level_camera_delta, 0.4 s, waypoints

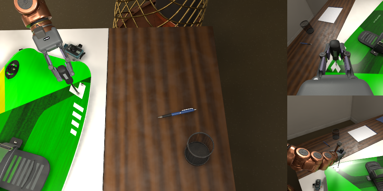R -242 852 512, 42 49 -76, -90 9 -43, 26. Camera 1082, -1 89 46, 100 1 0

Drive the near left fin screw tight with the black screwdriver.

R500498500500500500475
